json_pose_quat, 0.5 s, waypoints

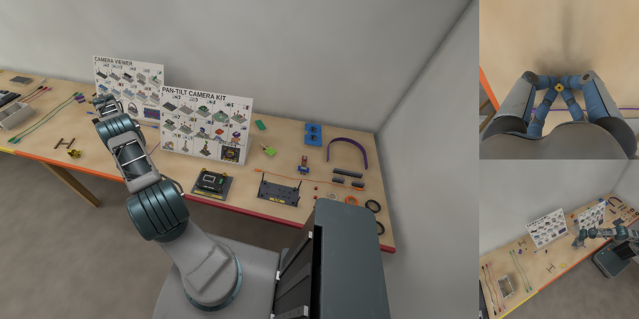R 629 -416 18, 0 0 -100, -71 -71 0, 14, tips 0 -16 157, 16 0 156, 0 17 157, -17 0 157. Base. Head -74 50. Camera -39 89 752, 17 -61 -77, -96 -27 0
{"arm": {"position": [0.629, -0.416, 0.018], "rotation": [0.001, 0.924, -0.382, -0.001], "gripper": 0.014, "thumb": [0.000, -0.016, 0.157], "index": [0.016, 0.000, 0.156], "middle": [0.000, 0.017, 0.157], "ring": [-0.017, 0.000, 0.157]}, "base": [0.000, 0.000, 0.000], "head": [-1.299, 0.878]}

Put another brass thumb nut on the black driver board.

{"arm": {"position": [0.618, -0.414, 0.082], "rotation": [0.001, 0.911, -0.412, 0.000], "gripper": 0.000, "thumb": [0.000, -0.012, 0.156], "index": [0.012, 0.000, 0.154], "middle": [0.000, 0.011, 0.155], "ring": [-0.012, 0.000, 0.154]}}
